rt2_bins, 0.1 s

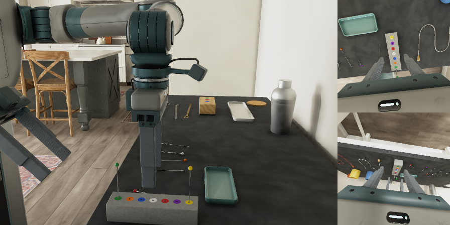R 609 59 126, 50 50 -71, -71 71 0, 74. L 720 210 105, -1 0 -100, 71 -70 -1, 74. Camera 1144 -93 369, -75 61 -27, 63 78 0

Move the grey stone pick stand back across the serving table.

0 128 128 128 128 128 128 108 128 128 116 128 128 128 108
